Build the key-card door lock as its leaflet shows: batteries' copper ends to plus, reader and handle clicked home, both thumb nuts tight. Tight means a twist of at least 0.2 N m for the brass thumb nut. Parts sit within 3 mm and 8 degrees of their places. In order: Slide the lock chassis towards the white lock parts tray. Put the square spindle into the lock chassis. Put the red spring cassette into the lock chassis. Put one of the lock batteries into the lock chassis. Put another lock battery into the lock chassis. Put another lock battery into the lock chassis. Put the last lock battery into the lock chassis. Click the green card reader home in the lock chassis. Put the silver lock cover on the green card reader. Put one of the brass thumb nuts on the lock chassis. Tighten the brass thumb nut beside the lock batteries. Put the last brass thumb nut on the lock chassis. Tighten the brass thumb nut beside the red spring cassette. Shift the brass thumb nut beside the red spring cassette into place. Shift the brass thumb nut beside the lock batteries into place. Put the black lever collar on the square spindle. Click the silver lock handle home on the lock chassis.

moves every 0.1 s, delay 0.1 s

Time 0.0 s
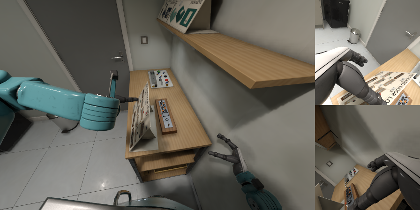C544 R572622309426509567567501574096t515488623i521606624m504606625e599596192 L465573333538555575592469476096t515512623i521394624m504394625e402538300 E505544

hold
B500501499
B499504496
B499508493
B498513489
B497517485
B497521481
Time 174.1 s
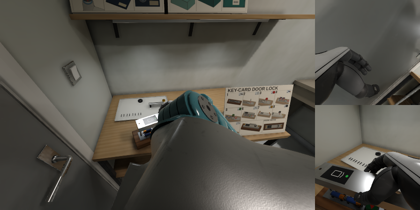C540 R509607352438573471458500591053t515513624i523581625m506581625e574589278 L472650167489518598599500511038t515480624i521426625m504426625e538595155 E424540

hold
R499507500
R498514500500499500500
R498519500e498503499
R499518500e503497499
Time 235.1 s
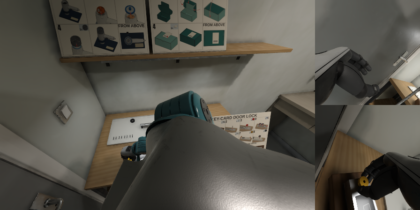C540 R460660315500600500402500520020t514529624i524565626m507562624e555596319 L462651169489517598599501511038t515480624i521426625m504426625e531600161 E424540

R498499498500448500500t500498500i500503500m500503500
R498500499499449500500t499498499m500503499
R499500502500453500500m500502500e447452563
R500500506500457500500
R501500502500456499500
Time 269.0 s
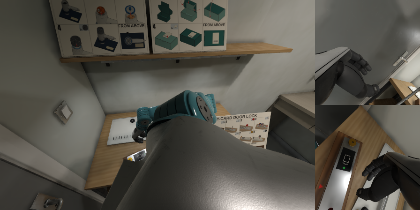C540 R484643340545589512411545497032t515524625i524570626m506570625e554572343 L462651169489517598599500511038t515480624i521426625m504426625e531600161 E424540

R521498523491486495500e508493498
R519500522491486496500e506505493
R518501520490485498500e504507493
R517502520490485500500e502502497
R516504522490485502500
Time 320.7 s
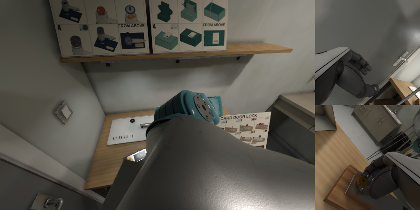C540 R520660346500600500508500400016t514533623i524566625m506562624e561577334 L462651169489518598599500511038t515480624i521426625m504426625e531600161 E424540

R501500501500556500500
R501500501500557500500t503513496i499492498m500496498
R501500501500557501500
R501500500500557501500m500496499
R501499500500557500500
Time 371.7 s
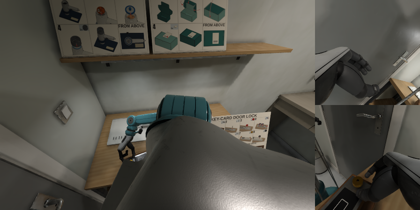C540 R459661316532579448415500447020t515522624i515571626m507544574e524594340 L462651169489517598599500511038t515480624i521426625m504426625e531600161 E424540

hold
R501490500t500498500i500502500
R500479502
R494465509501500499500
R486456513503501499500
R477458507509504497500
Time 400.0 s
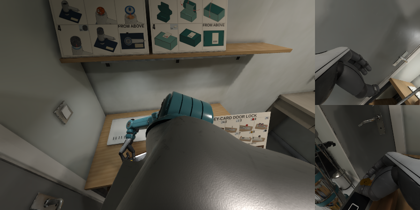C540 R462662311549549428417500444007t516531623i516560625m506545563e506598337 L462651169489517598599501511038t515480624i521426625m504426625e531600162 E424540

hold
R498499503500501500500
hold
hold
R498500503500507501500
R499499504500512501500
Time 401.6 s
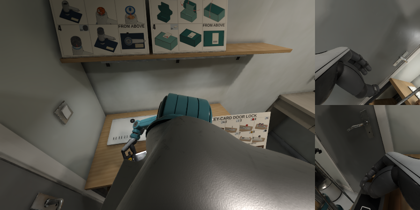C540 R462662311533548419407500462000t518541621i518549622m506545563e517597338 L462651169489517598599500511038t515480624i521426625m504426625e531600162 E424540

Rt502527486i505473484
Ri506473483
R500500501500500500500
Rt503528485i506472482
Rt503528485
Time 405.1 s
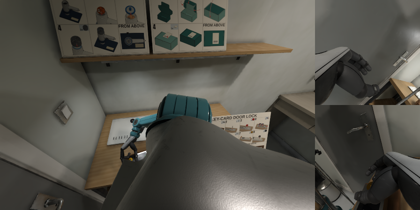C540 R461656314532549419407500463035t515513625i516580626m505545579e520592342 L462651169489517598599501511038t515480624i521426625m504426625e531600161 E424540

R480493527507508493500
R477509522511513489500m500499497
R477515520512516489500
R479514521512517490500m500500499
R480512523512519492500
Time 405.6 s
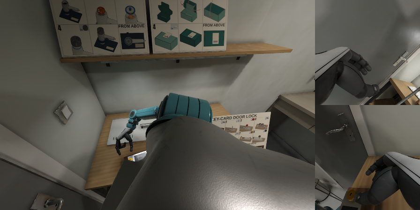C540 R449657328523558422403520487035t515512624i516581626m506543574e517589346 L462651169489517598599500511038t515480624i521426625m504426625e531600161 E424540

R480509525511520493500
R482507526510520493500
R483505527510520494500e501488509
R484504528510521494500
R485503530510522495500
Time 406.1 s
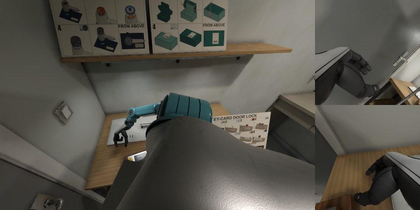C540 R439661342504570429409531526035t515512624i516581626m506543574e517584349 L462651169489517598599500511038t515480624i521426625m504426625e531600161 E424540

R487502531510523495500
R490502531510523496500
R493501532509523497500
R495500532507523498500
R496499532506523499500
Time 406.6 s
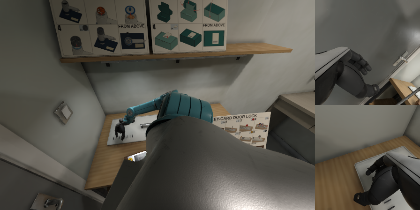C540 R433662359483581444430530565035t515512624i516581626m506543574e518578353 L462651169489517598599500511038t515480624i521426625m504426625e531600161 E424540

R498499533506524499500
R501500533506524499500
R504500534506525500500
R507500534506526500500
R511501534507526501500
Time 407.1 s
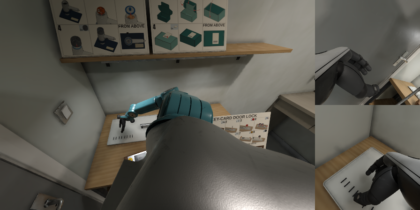C540 R433661377463586465464522591035t515512624i516581626m506543574e519578353 L462651169489517598599500511038t515480624i521426625m504426625e531600161 E424540

R514502534507526502500
R518503533507527503500
R521506533507527504500
R525510531508527505500
R528514529509527505500
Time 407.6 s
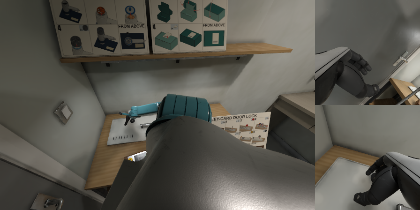C540 R440663393449586493504511599035t515512624i516581626m506543574e524588346 L462651169489518598599500511038t515480624i521426625m504426625e531600161 E424540

R528516524508524504500
R525515518507519503500
R518512512505513502500
R510507506503507501500
hold
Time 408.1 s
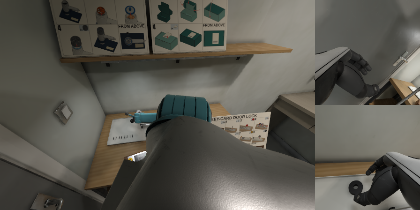C540 R451669404446582520535501594035t515512624i516581626m506543574e523597337 L462651169489517598599500511038t515480624i521426625m504426625e531600161 E424540

R501500500500501500500
R500500499
R499501500
R493507502
R487513505
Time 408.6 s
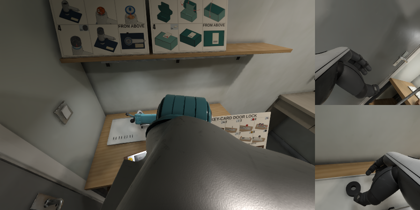C540 R451670404446582521537501593035t515512624i516581626m506543574e521598337 L462651169489517598599500511038t515480624i521426625m504426625e531600161 E424540

R486516505500500499500
R489517503
R492516502
R494515502
R496510502
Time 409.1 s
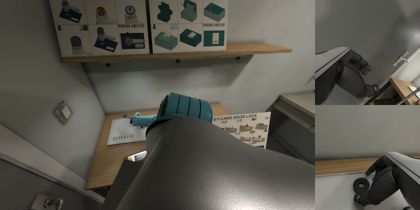C540 R445678406447582520536500593035t515512624i516581626m506543574e507600334 L462651169489517598599500511038t515480624i521426625m504426625e531600161 E424540

hold
hold
Ri499500500
hold
Rt499505500i499495500
hold
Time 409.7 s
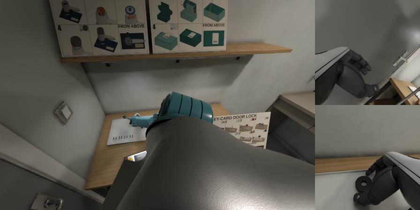C540 R444679407446582521536500593034t516513624i515580626m506543574e505600333 L462651169489517598599500511038t515480624i521426625m504426625e531600162 E424540

hold
Rt499504500i500495500
Rt499504500i500494500
hold
Rt499504500i500494500
Rt499504500i500493500
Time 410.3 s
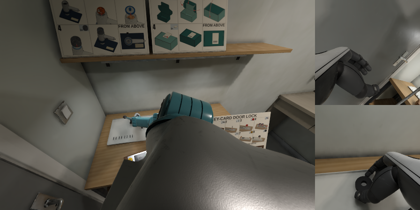C540 R444679407446582521536500593024t516519625i515573626m506543574e505600333 L462651169489517598599501511038t515480624i521426625m504426625e531600162 E424540

Rt499505500
Rt499501499i500497499
Rt500506499i501492498m500500499
Rt500512497i501486496m500500497
Rt500517497i501483496
Rm500500497
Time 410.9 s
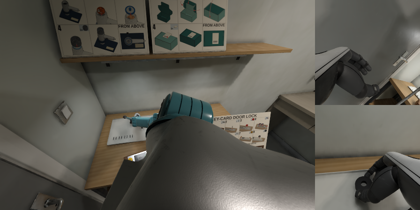C540 R444679407446582521536500593022t516520624i515570625m506543572e505600333 L462651169489517598599500511038t515480624i521426625m504426625e531600161 E424540

R501497500m500500497
R501488500m500500497
R499475498t501513497i502487497m500500497e526494511
R498464491501499499500t501508499i502492499m500500497e533490514
R496456482500498497500m500500497
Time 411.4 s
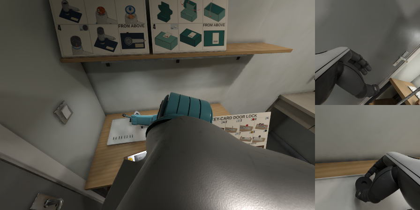C540 R444668404447582521536499593022t516520624i515571626m506544567e515598337 L462651169489517598599500511038t515480624i521426625m504426625e531600161 E424540

R495449474499497495500t500509498i501491498m500500497
R497445470498496494500t500511498i501488497m500500497
R500443468495495494500t500513498i501487497e526473519
R504444468492495494500t501515497i502486496m500501498e523467522
R509447467489493495500t501517497i502485496e523463522
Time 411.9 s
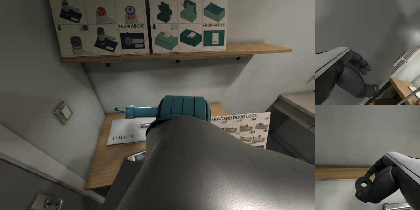C540 R444642390454588513530502595022t515520624i515570625m506544564e529586346 L462651169489517598599500511038t515480624i521426625m504426625e531600161 E424540

R515452464486491495500
R520457461483488495500
R524463460482486496500
R527471462483485498500
R529478467484485500500
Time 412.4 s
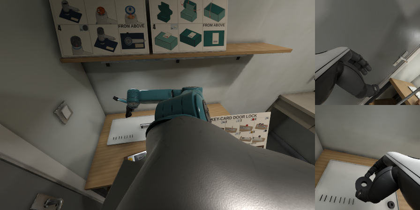C540 R455622369461590480511526596022t515520624i515570625m506545563e545571349 L462651169489517598599500511038t515480624i521426625m504426625e531600161 E424540

R529483473486485502500
R529488477487486504500
R528491480488487505500
R528493482489487506500e526510470
R529495483489488507500e522517465
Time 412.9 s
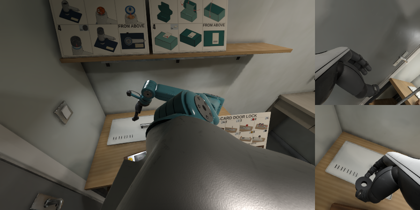C540 R470615356464579451485547587022t515520624i515570625m506545563e561575335 L462651169489517598599501511038t515480624i521426625m504426625e531600161 E424540

R530498483489488508500e520517463
R531500483490488509500e516517462
R532503484493488510500e513517460
R532507485496488511500e512513461
R532512486499488511500e512507463
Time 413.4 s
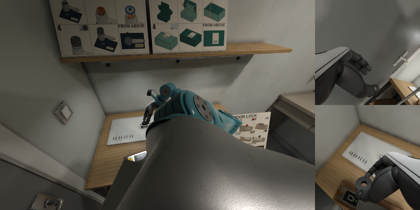C540 R488616346464564432456553573022t515520624i515570625m506545563e570584315 L462651169489517598599500511038t515480624i521426625m504426625e531600161 E424540

R532518486502487511500
R531524486506486512500
R530530486510486512500
R527535486513487511500
R523539486516488509500
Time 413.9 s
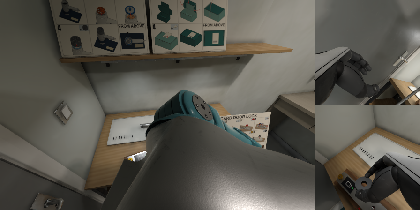C540 R502628339466566433433533567022t515520624i515570625m506545563e573588295 L462651169489517598599500511038t515480624i521426625m504426625e531600161 E424540

R519542486518489508500e496507468
R516543486520490507500e494507470
R513539487519491506500
R509532490515493504500
R506522494510496502500
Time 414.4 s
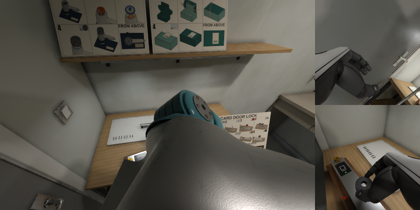C540 R510649334466580450420504560022t515520624i515570625m506545563e569592280 L462651169489517598599500511038t515480624i521426625m504426625e531600161 E424540

R503510497505498501500
Rt502514497i502488497
R500500500t501509499i501493499m500501499
Rt501507499i501494499
Rm500500501
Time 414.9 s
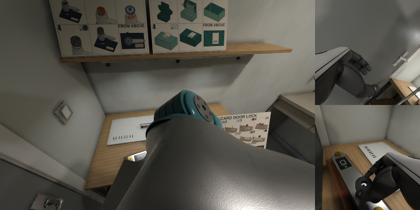C540 R511652333466582453419501559023t516520624i515571625m506545563e568593279 L462651169489517598599500511038t515480624i521426625m504426625e531600161 E424540

hold
R500499501
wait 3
R499501500501500500500
R498502500501500499500
R497503499
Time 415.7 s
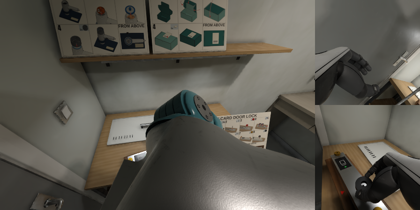C540 R511652333467582454419501559023t516520624i515571625m506545564e568593279 L462651169489517598599500511038t515480624i521426625m504426625e531600161 E424540

R498504500
R499505500
R500506500
R500506500
R500505500
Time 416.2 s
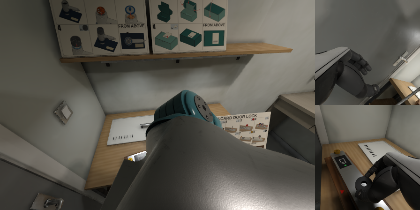C540 R510655333467582454419501559023t516520624i515571625m506545564e567594279 L462651169489517598599500511038t515480624i521426625m504426625e531600161 E424540

R500505500500500499500
R500506500
R500506500
R500505500
R500505500
